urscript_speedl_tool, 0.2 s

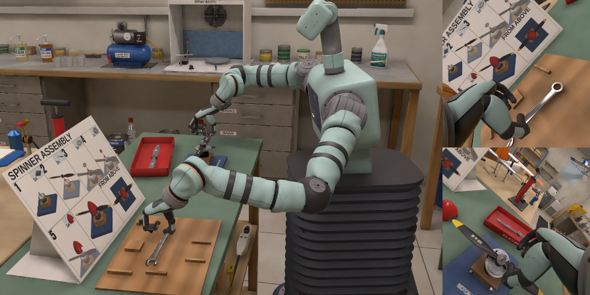R -71 572 1575, -2 99 -11, -98 0 19, 18, tips 14 18 90, 14 61 91, 6 36 62. L -166 638 1036, -1 100 0, 98 1 -20, 14, tips 14 -21 90, 14 -58 92, 5 -37 62. Base. Camera 683, 0 36 93, 100 1 0

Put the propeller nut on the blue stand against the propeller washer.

speedl(in_tool([-0.039, -0.002, -0.006, 0.00, 0.00, 0.00]), a=5) # right
rq_move(201) # right
set_thumb([0.000, 0.009, 0.000]) # right
set_index([0.000, 0.000, 0.000]) # right
set_middle([0.000, 0.000, 0.000]) # right
speedl(in_tool([0.000, 0.000, 0.000, 0.00, 0.00, 0.00]), a=5) # left
rq_move(210) # left
set_thumb([0.000, 0.000, 0.000]) # left
set_index([0.000, 0.000, 0.000]) # left
set_middle([0.000, 0.000, 0.000]) # left
set_base([0.000, 0.000, 0.00])
